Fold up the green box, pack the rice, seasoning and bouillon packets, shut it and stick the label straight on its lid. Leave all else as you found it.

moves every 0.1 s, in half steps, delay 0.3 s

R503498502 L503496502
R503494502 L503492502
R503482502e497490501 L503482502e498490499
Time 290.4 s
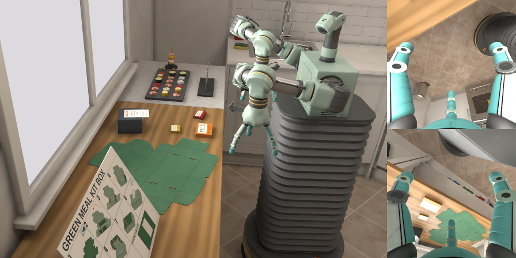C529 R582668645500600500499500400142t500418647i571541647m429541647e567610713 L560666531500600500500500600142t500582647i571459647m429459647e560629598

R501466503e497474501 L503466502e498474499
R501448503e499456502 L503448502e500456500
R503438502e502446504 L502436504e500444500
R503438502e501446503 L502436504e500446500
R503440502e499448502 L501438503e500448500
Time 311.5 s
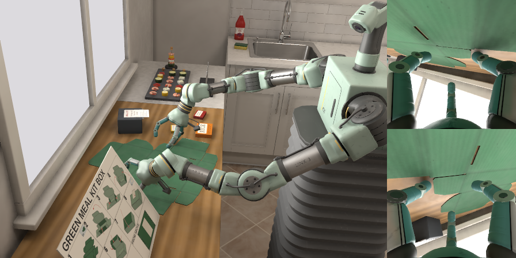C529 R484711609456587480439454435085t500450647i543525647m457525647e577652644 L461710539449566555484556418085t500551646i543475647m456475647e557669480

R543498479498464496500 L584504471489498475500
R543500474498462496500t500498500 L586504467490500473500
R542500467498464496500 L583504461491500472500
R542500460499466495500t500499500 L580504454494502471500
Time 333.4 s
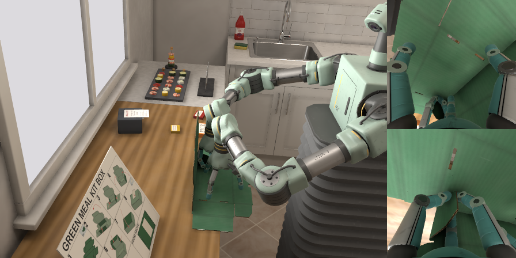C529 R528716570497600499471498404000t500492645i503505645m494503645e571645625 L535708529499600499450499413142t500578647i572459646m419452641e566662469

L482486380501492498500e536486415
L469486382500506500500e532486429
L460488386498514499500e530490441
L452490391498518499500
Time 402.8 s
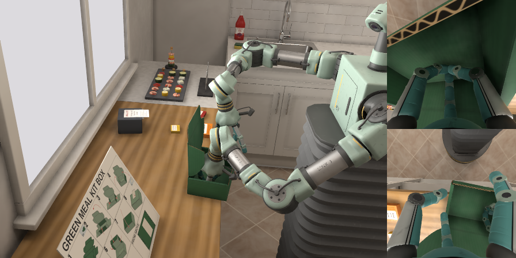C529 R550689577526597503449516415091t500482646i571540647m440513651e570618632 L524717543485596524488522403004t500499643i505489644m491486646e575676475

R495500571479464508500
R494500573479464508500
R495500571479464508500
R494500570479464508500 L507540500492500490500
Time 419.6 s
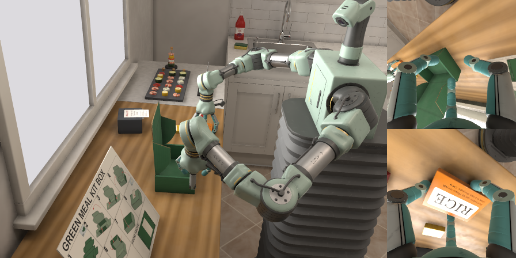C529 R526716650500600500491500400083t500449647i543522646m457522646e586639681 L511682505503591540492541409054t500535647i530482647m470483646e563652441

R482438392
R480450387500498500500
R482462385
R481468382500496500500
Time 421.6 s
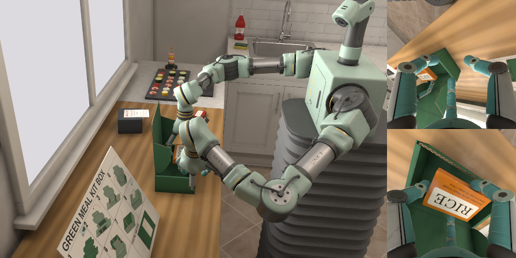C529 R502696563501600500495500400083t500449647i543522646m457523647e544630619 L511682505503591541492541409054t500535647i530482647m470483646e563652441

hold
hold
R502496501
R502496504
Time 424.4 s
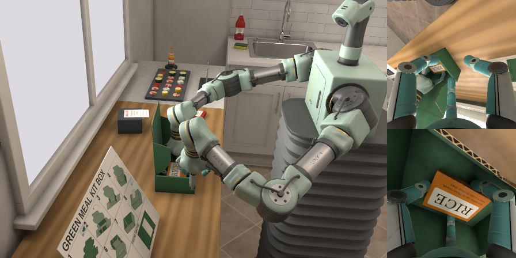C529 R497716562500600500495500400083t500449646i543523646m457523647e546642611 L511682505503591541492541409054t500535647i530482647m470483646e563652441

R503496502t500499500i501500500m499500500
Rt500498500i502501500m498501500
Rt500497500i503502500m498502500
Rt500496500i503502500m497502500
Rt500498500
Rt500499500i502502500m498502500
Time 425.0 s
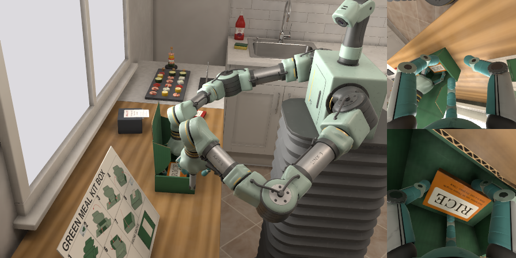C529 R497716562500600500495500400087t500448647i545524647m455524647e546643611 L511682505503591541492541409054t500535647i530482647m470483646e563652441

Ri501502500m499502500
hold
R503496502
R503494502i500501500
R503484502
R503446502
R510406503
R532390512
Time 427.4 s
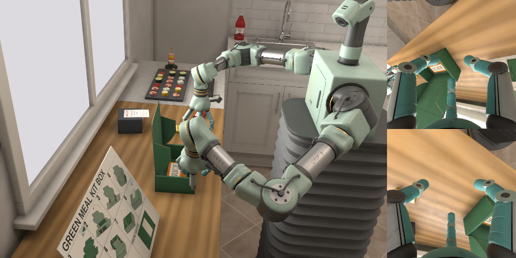C529 R518697621500600500486500401094t500445647i547527647m453527647e569630669 L511682505503591541492541409054t500535647i530482647m470483646e563652441

R507510634500508500500
R507508634500508500500
R509510635500508500500
R509508635502508501500
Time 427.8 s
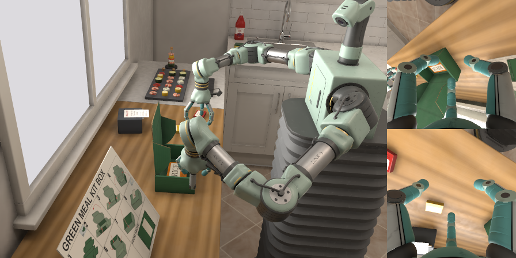C529 R519700645500600500481500402094t500445647i547527647m453527647e581630679 L511682505503591540492541409054t500535647i530482647m470483646e563652441

R509508635502508501500
R507508634502508501500
R508508625500508500500
R507504587
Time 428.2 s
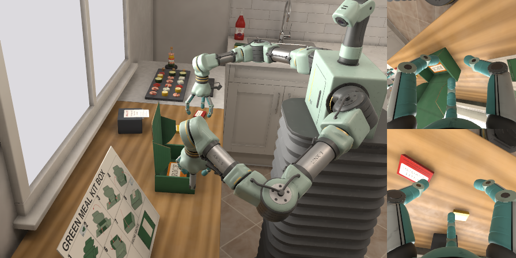C529 R521702668500600499476499403094t500445647i547527647m453527647e589631684 L511682505503591540492541409054t500535647i530482647m470483646e563652441

hold
R502498508
hold
hold
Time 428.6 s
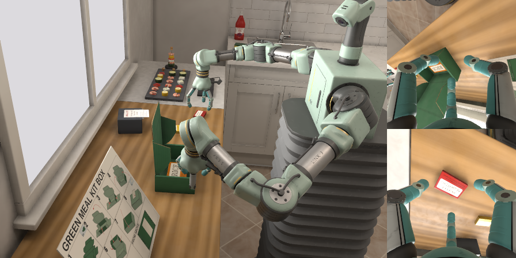C529 R522704690500600499472499404094t500445647i547527647m453527647e592632686 L511682505503591540492541409054t500535647i530482647m470483646e563652441

hold
hold
R502496497
R501496494
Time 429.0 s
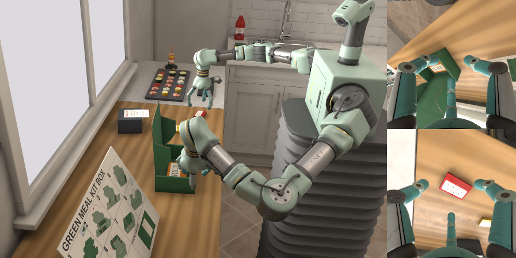C529 R522704692500600500471500404094t500445647i547527647m453527647e592632686 L511682505503591540492541409054t500535647i530482647m470483646e563652441

hold
hold
hold
R502532497t500502500i498499500m502499500
R500564496t500511500i491495500m509495500
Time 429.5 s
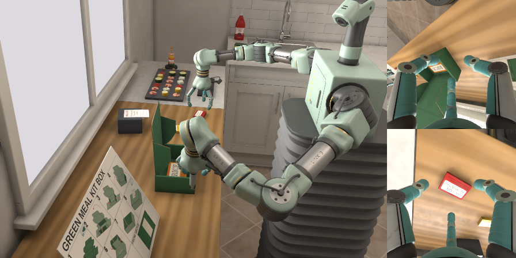C529 R522704691500600500472500404094t500445647i547527647m453527647e592632686 L511682505503591540492541409054t500535647i530482647m470483646e563652441

R502578497t500512500i490494500m510495500
R501560498502502501500t500512500i490494500m510495500
R502532497t500512500i490494500m511494500
R504512498t500512500i490494500m511494500
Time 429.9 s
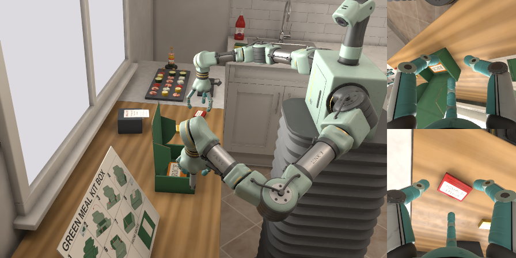C529 R522708691500600500472500404088t500448647i545526647m455526647e591634685 L511682505503591540492541409054t500535647i530482647m470483646e563652441

Rt500512500i489494500m511494500
Rt500502499i496498499m503498499
Rt500504498i492495497m507496497
Rt500508497i487492495m513493495
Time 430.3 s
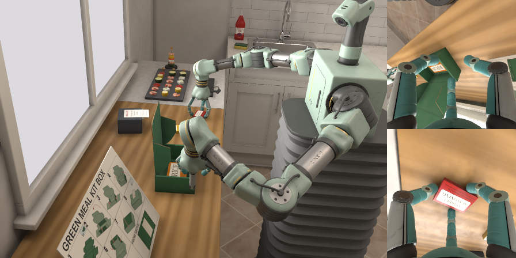C529 R521716690500600500471500404059t500464647i534519647m467519647e590638683 L511682505503591540492541409054t500535647i530482647m470483646e563652441

Rt500510497i486492495m514493495
Ri486493496
hold
R503496499
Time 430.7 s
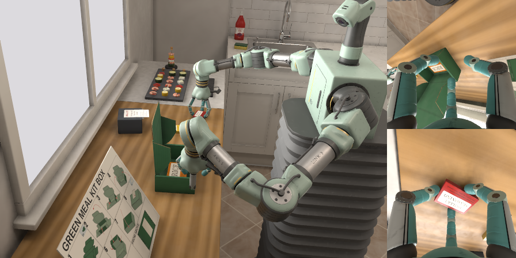C529 R522717690500600500471500404053t500467646i531517646m470517646e590638683 L511682505503591540492541409054t500535647i530482647m470483646e563652441

R503484499
R502468492
R501454459500496500500
R499450418500494500500
R497450387500490500500e488476497
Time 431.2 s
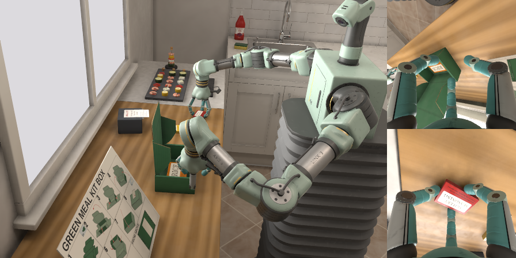C529 R522716691500600500471500404052t500468646i531517646m470517646e590638683 L511682505503591540492541409054t500535647i530482647m470483646e563652441

R496450375500490500500
R496456372500490500500
R497464373498490499500
R496472372498490499500
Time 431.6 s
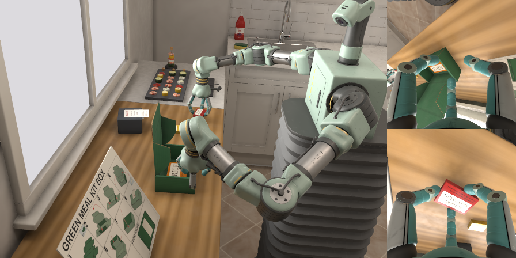C529 R521708677500600500475500403052t500468646i531517646m470517646e590634685 L511682505503591540492540409054t500535647i530482647m470483646e563652441

R496476372498490499500
R497480371500490500500
R497482371500490500500
R497482371500490500500
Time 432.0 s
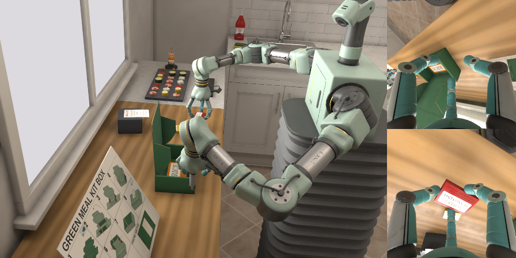C529 R520702655500600500480500402052t500468646i531517646m470517646e586632682 L511682505503591540492541409054t500535647i530482647m470483646e563652441

R497482371500490500500
R497482371498490499500
R497482371497490501500
R497484371498490499500m513495496
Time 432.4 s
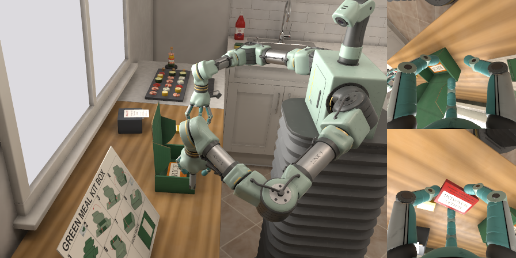C529 R518700633500600501486501401052t500468646i531517646m470517646e576631675 L511682505503591540492541409054t500535647i530482647m470483646e563652441

R497484371499490502500
R494488371
R491492372
R489496373
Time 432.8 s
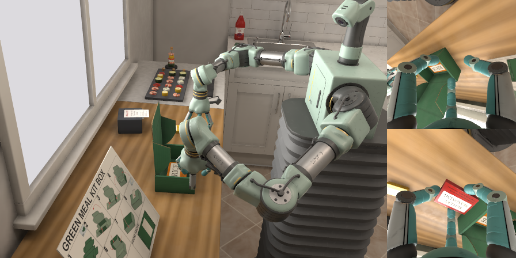C529 R517697610500600500492500400052t500468646i531517646m470517646e565630665 L511682505503591540492541409054t500535647i530482647m470483646e563652441

R484498373
R471498379
R453496387
R437496394
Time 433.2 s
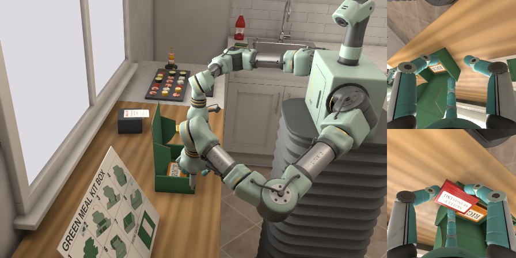C529 R515696588500600500494500400052t500468646i531517646m470517646e554630649 L511682505503591540492541409054t500535647i530482647m470483646e563652441

R432496402
R453496433
R479496469
hold
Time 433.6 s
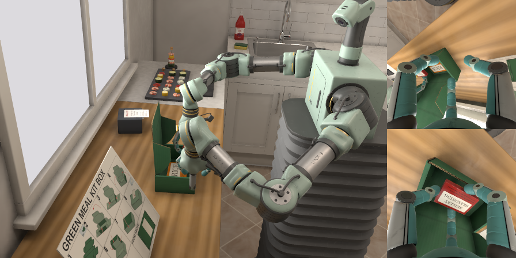C529 R505696568500600500494500400052t500468646i531517646m470517646e546630629 L511682505503591540492541409054t500535647i530482647m470483646e563652441

hold
hold
hold
R502498501
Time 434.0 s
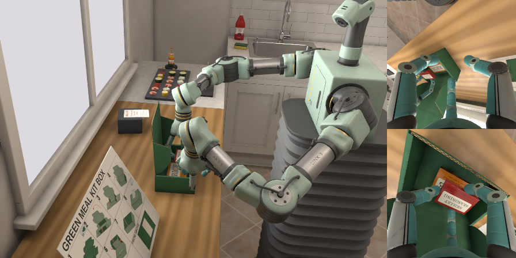C529 R501696561500600500494500400052t500468646i531517646m470517646e544630617 L511682505503591541492541409054t500535647i530482647m470483646e563652441

hold
R500500504
R501498505
hold
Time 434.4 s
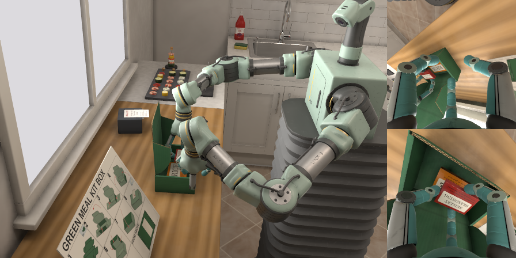C529 R501696561500600500494500400052t500468646i531517646m470517646e544630618 L511682505503591541492541409054t500535647i530482647m470483646e563652441

hold
hold
hold
R490518497
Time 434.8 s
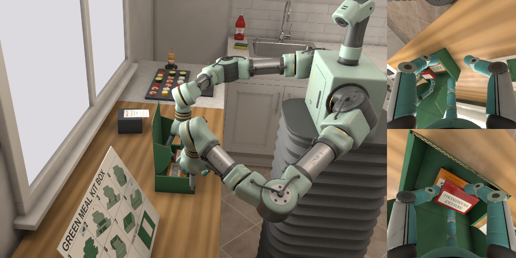C529 R500696562500600500494500400052t500468646i531517646m470517646e544630618 L511682505503591541492541409054t500535647i530482647m470483646e563652441

R478540494
R478562494
R488566497
R497556501500500500500
R502538504
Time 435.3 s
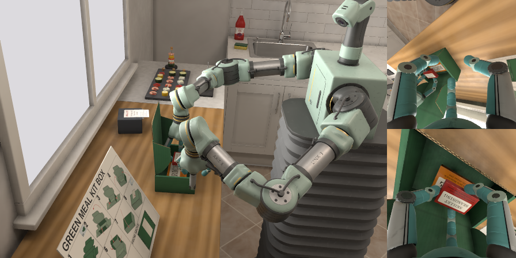C529 R498701561500600500494500400052t500468646i531517646m470517646e544632615 L511682505503591541492541409054t500535647i530482647m470483646e563652441

R503518502
hold
hold
hold
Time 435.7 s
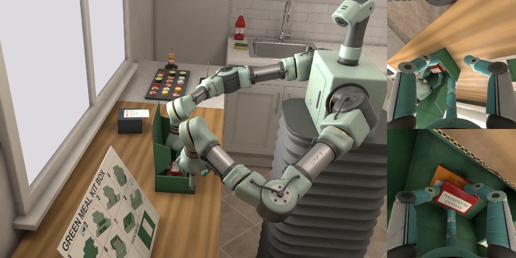C529 R497710561500600500494500400052t500468646i531517646m470517646e545639611 L511682505503591541492541409054t500535647i530482647m470483646e563652441

hold
hold
R505496503
hold
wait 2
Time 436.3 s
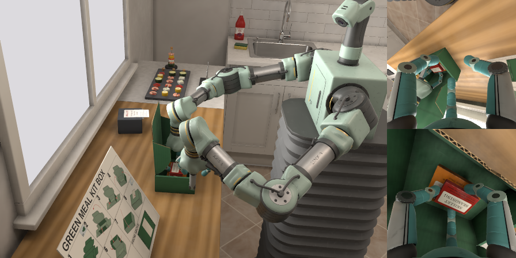C529 R497711561500600500494500400052t500468646i531517646m470517646e546640611 L511682505503591541492541409054t500535647i530482647m470483646e563652441

Rt500506498i489495497m510496498
R503494502t500502499i496498499m503499499
Rt500499500i501500500m499500500
Rt500498500i502501500m498501500
Rt500497500i503502500m498502500
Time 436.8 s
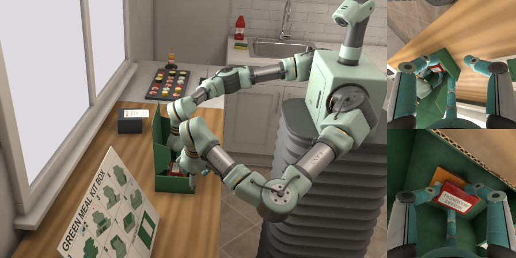C529 R497711561500600500494500400052t500468646i531517646m470517646e546640611 L511682505503591541492541409054t500535647i530482647m470483646e563652441

Rt500496500i503502500m497502500
Rt500491500i506504500m494504500
Ri504503500m495503500
hold
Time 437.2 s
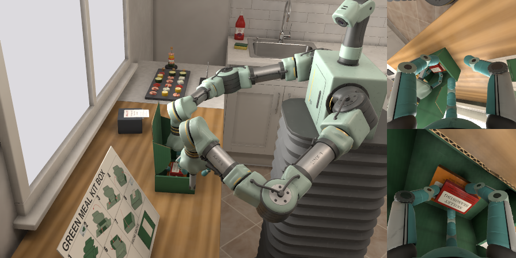C529 R497710561500600500494500400057t500466646i533519646m468518646e546639611 L511682505503591541492541409054t500535647i530482647m470483646e563652441

Rt500498501
Rt500499501
hold
R503496502
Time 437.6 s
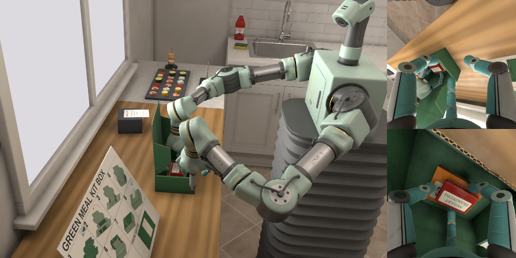C529 R497710561500600500494500400071t500457646i538522646m463522646e546639611 L511682505503591541492541409054t500535647i530482647m470483646e563652441

R503494502
R505484503
R511450504
R521416508
R544414528
R567436551
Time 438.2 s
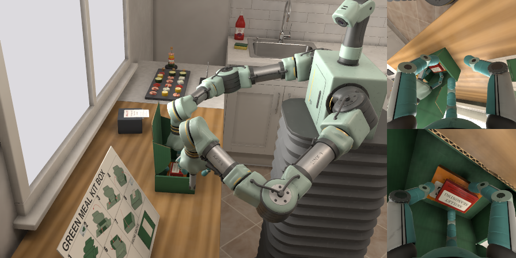C529 R497709561500600500494500400071t500456647i538522646m463522646e545639612 L511682505503591541492541409054t500535647i530482647m470483646e563652441

R580470581
R577486603
R558498619
R539498627501498498500
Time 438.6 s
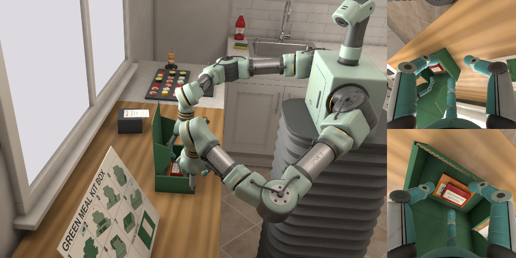C529 R505697566499600500494500400071t500456647i538522646m462522646e545631622 L511682505503591541492541409054t500535647i530482647m470483646e563652441

R526498631501496498500
R518498631501494498500
R502502628500494500500
R483508624500494500500
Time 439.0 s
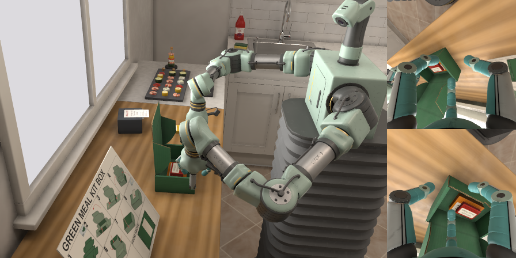C529 R514696586500600500495500400071t500456647i538522646m462522646e551630643 L511682505503591541492541409054t500535647i530482647m470483646e563652441

R462512621500494500500
R448514618500494500500
R440516615500494500500
R438516614500494500500
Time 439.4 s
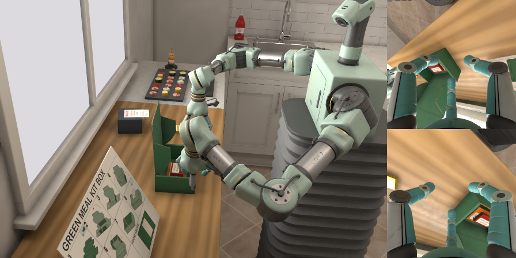C529 R514697608500600500499500400071t500456647i538522646m462522646e561630659 L511682505503591541492541409054t500535647i530482647m470483646e563652441

R438516614502494501500
R438514614502494501500
R436516613502494501500
R440514606502494501500
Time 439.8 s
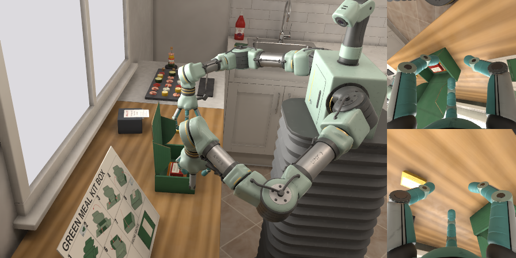C529 R503700628501600499502499400071t500456647i538522646m462522646e565633663 L511682505503591540492541409054t500535647i530482647m470483646e563652441

R461510575
R483504537
hold
hold
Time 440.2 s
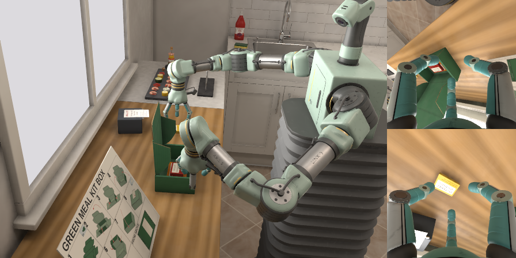C529 R493703648501600499506499400071t500456647i538522646m462522646e563635660 L511682505503591540492541409054t500535647i530482647m470483646e563652441

hold
hold
hold
hold
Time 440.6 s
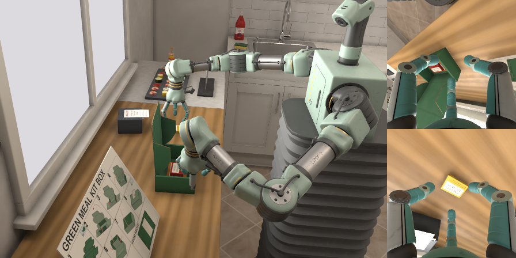C529 R491704650500600500506500400071t500456647i538522646m462522646e561635658 L511682505503591540492541409054t500535647i530482647m470483646e563652441

R502496497
hold
R504496498
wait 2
R505532499500502500500t500504500i497498501m503498501
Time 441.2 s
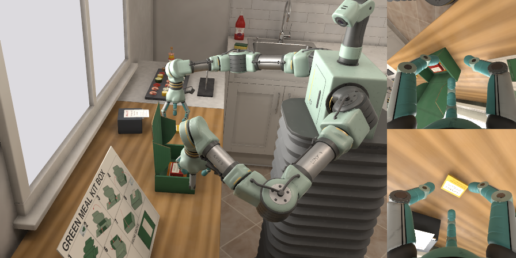C529 R491704650500600500506500400071t500456647i538522646m462522646e561635658 L511682505503591540492541409054t500535647i530482647m470483646e563652441

R505564499500504500500t500512500i490494501m510494501
R506578497t500512500m510494500
R504562498t500513500i489494500m511494500
R503534499i489494500m510494500
R503512499t500504499i495497499m505497499
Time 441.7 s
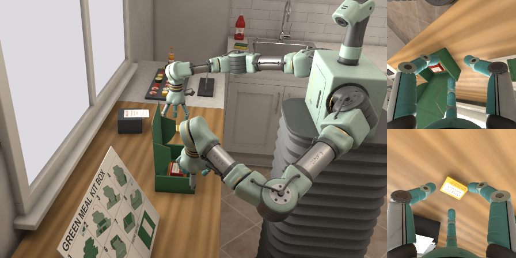C529 R491708650500600500505500400064t500461647i535520647m465520647e561638657 L511682505503591540492541409054t500535647i530482647m470483646e563652441

Rt500506497i490495496m509495496
Rt500510495i485492493m514493493
Rt500510496i485493494
Ri486494495
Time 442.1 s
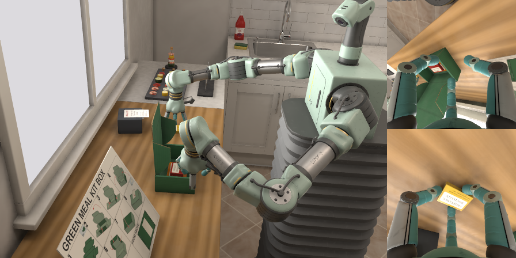C529 R491716650500600500504500400045t500471647i528515648m473515648e561642654 L511682505503591540492541409054t500535647i530482647m470483646e563652441

Rm513494495
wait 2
R504484500
R506468494
R520446465499502502500
R539434433499504502500
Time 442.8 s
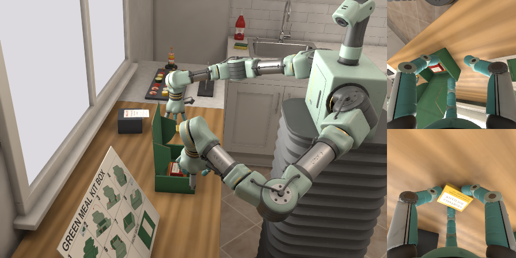C529 R491717650500600500505500400043t500472646i527514646m474514646e561642654 L511682505503591540492541409054t500535647i530482647m470483646e563652441

R556432408500506500500
R563440400500506500500e507468523
R564452394500508500500e500470512
R565464389498508499500
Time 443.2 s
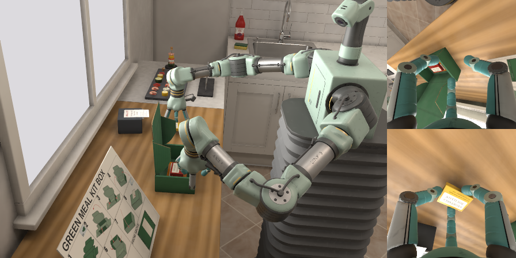C529 R494710645500600500504500400043t500472646i527515646m474514646e563639659 L511682505503591540492541409054t500535647i530482647m470483646e563652441

R566472388499508497500
R564474387499506497500
R564472387498506499500
R560474385498506499500
